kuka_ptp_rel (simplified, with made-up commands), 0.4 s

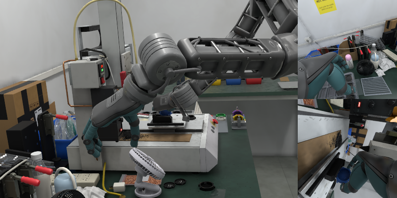R joints 29 -2 -84 63 -35 -98 40, 457 -36 224, 26 -87 -43, 96 29 0, 34, tips 15 14 124, 15 81 125, 6 45 63, -10 43 56. L joints -40 30 63 94 78 -66 -17, 230 690 367, 16 -29 -94, -88 -48 0, 60, tips 15 -9 125, 21 -84 125, 5 -84 125, -13 -85 122. Torso joints 621. Base. Camera -168 1271 629, 46 -86 -24, -89 -46 -7

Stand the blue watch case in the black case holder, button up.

R: PTP_REL {A1 0.55, A2 -1.18, A3 0.47, A4 -2.84, A5 0.21, A6 1.65, A7 0.45}
R: GRIP(18.0)
L: GRIP(60.0)
